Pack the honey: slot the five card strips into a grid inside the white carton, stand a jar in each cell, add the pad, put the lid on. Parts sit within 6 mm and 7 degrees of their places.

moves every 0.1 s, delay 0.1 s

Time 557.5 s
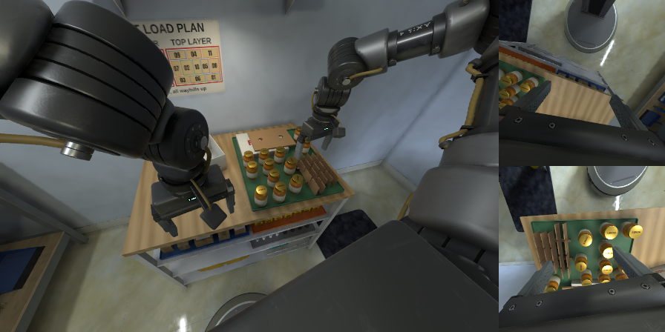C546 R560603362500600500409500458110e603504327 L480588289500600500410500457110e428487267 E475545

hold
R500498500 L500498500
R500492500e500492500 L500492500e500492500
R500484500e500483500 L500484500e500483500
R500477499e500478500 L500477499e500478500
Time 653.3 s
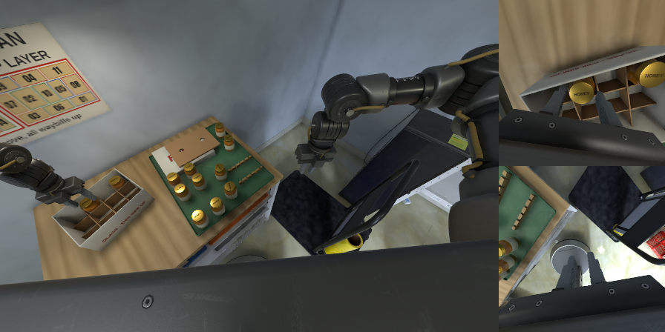C556 R556631331500600500600500509022e613543323 L339660313500600500588500547053e351557263 E495555

L527478507
L541486511
L549494513
L553499515e508498521
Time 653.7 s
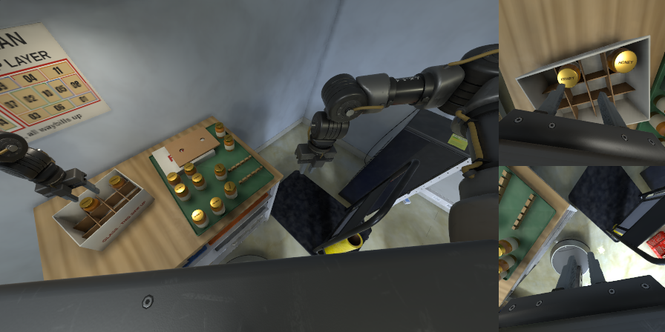C556 R556631331500600500600500509022e613543323 L352651317499600500588500547062e351553264 E495555

L554502514e511499525
L554501514500501499500e512500527
L554501514e515500528
L553501514
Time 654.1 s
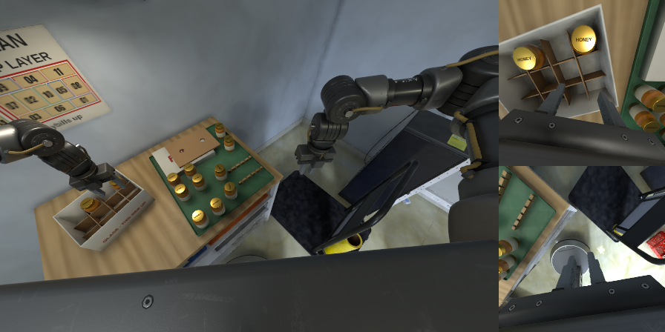C556 R556632331500600500600500509022e613544323 L376652323500600500589500546062e357553275 E495555

L553501514
L554501514
L553501515
L554501515500501500500
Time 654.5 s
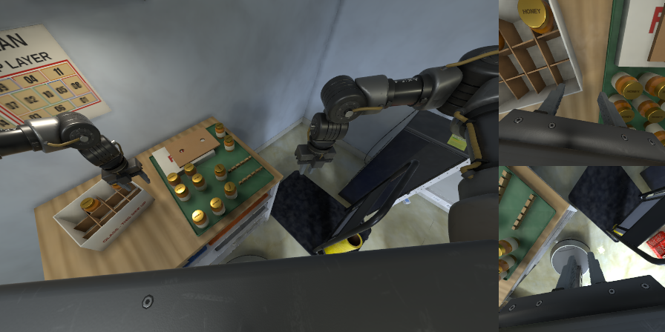C556 R556632331500600500600500509022e613544323 L395653328500600500589500546062e363555285 E495555

L553501514e533502535
L553501514e535501533
L553500514
L553501514
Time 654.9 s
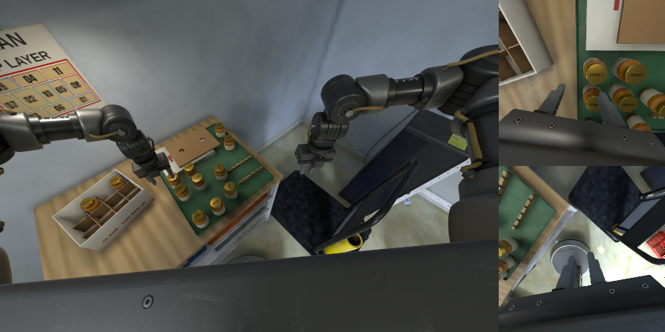C556 R556632331500600500600500509022e613544323 L418653335500600500589500545062e377556300 E495555

L550501513500501499500
L545501511
L534500509
L523500506
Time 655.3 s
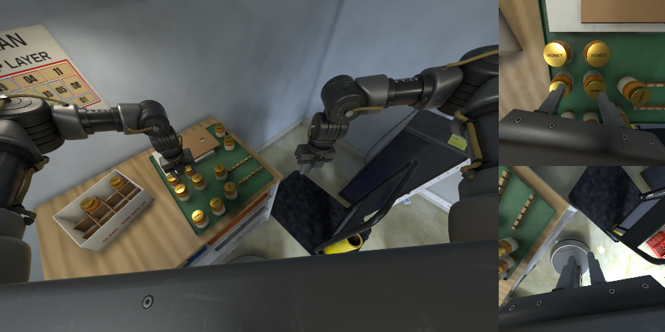C556 R556632331500600500600500509022e612544323 L442654341500600500590500545062e396559313 E495555

L511500503
hold
hold
L500500499
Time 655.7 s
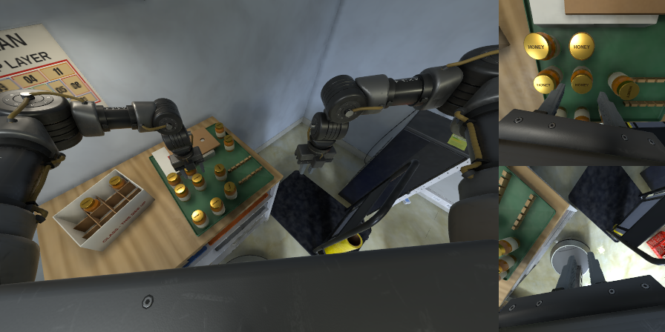C556 R556632331500600500600500509022e613544323 L446654342500600500589500545062e399559314 E495555

hold
hold
L500505500
L499511501
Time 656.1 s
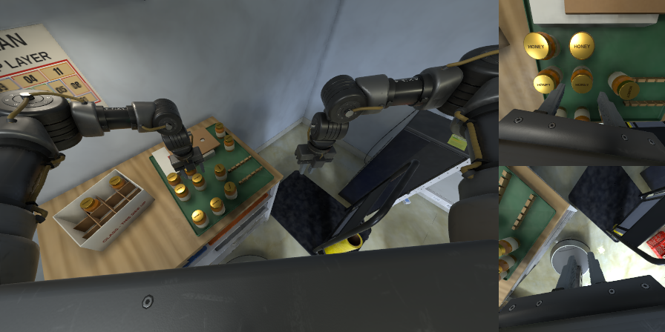C556 R556632331500600500600500509022e613544323 L446654342500600500589500545062e399559314 E495555

L499518501
L499522500
L500519500
L500514500
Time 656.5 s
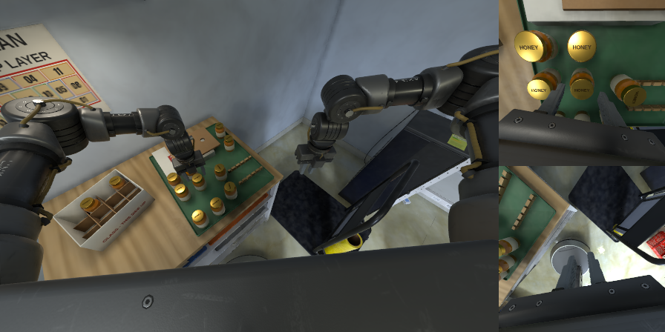C556 R556632331500600500600500509022e613544323 L446662342500600500589500545062e400565314 E495555

L500506500e502500501
hold
hold
L500500500500500500472
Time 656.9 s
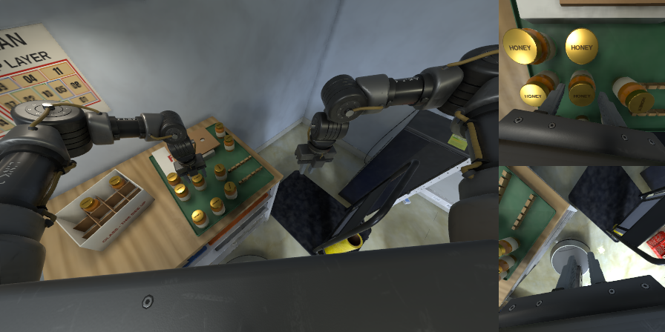C556 R556632331500600500600500509022e613544323 L446664342500600500589500545062e401565314 E495555

hold
hold
hold
hold
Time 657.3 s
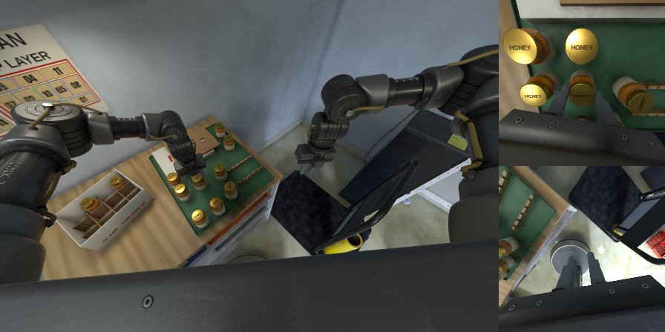C556 R556632331500600500600500509022e613544323 L446664342500600500589500545045e401565314 E495555

hold
L500491500
L500481500
L500466500
L499455499
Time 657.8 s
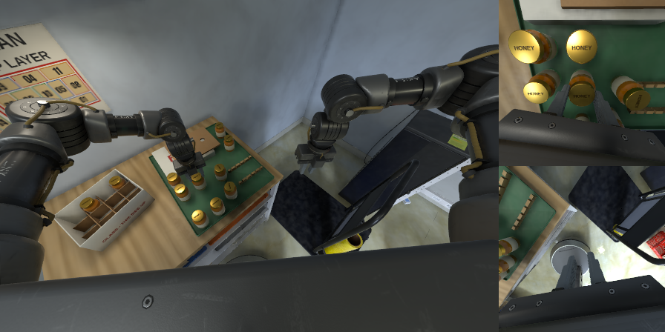C556 R556632331500600499600500509022e613544323 L446661342500600500590500545045e400562314 E495555

L494450499
L487454498e487459493
L472464495e479463487
L458475493e467477479
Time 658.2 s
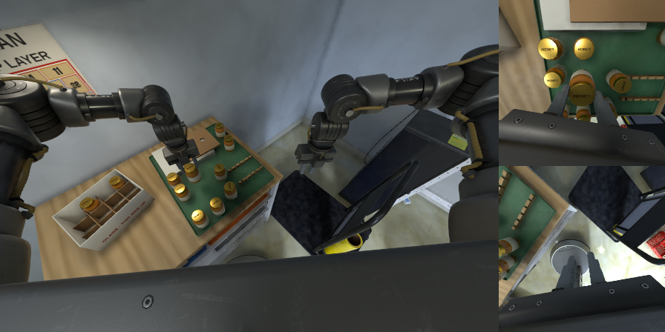C556 R556632331500600500600500509022e613543323 L443641342500600500590500545045e395548312 E495555

L448487492500499500500e462488474
L444496491
L445498491
L446499491
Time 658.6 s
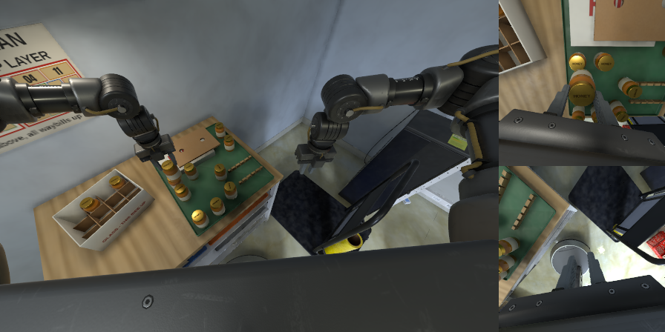C556 R556632331500600500600500509022e613544323 L423635339501600500589499545045e381542302 E495555

L447499491
L446499491500499501500
L445499491
L445499491e478497471
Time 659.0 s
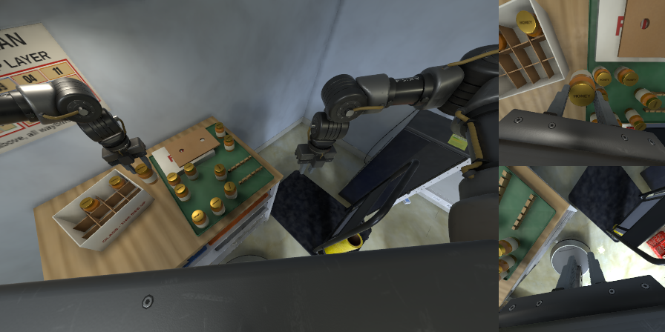C556 R556632331500600500600500509022e613544323 L399635335500600500589500546045e367543289 E495555

L446499491
L446498491500499500500
L446499491
L446499492
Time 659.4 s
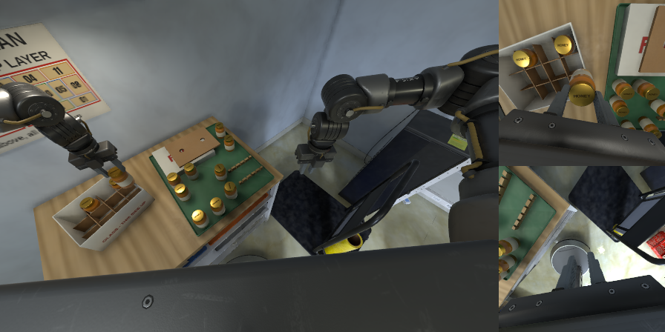C556 R556632331500600500600500509022e613544323 L376635331501600500589500546045e359543277 E495555

L449499492
L453498492501499501500
L465498494
L477498496
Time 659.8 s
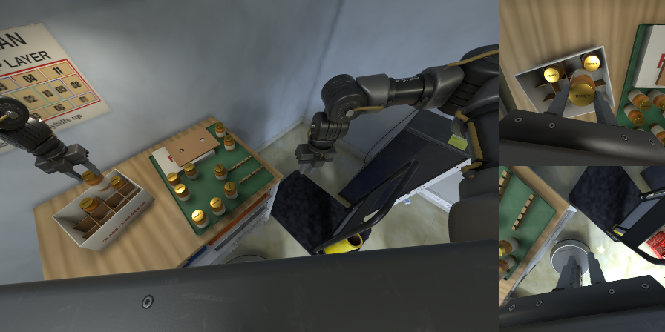C556 R556632331500600500600500509022e613544323 L352635327500600500588500547045e354544269 E495555

L490499499
L498499500
hold
hold
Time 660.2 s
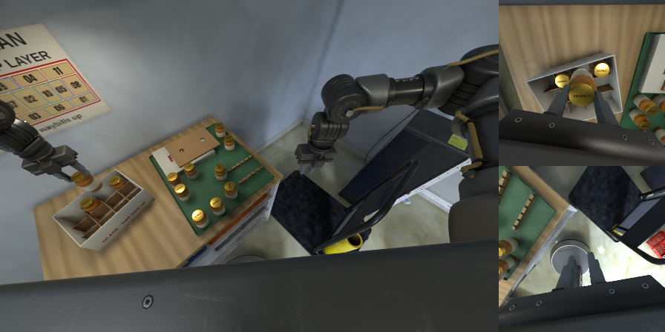C556 R556632331500600500600500509022e613544323 L347635326500600500588500547045e354545269 E495555

hold
L500505500
L501514500
L501523499
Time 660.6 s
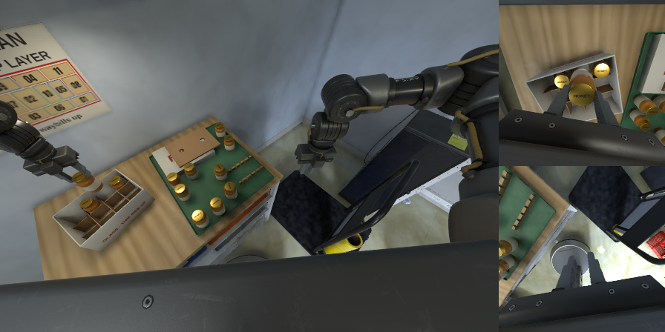C556 R556632331500600500600500509022e613544323 L347637327500600500588500547045e354545270 E495555

L501528499
L500528499
L500525499500500500500
L500524499
